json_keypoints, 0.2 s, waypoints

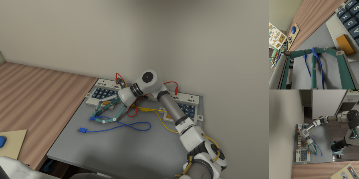R 461 131 19, -44 73 -52, 26 -44 -86, 14, tips 0 -13 200, 13 5 199, -12 5 198. Base. Camera -21 -202 673, 71 22 -67, 28 -96 -2
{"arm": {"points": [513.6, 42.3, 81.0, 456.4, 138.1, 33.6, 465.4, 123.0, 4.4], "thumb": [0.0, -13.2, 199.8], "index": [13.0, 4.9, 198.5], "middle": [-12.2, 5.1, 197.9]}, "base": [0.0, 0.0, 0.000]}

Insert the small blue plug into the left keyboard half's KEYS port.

{"arm": {"points": [513.6, 42.3, 91.0, 458.2, 134.9, 37.7, 463.4, 126.1, 20.6], "thumb": [0.0, -13.6, 199.8], "index": [6.0, 2.9, 196.5], "middle": [-5.8, 3.3, 195.9]}}
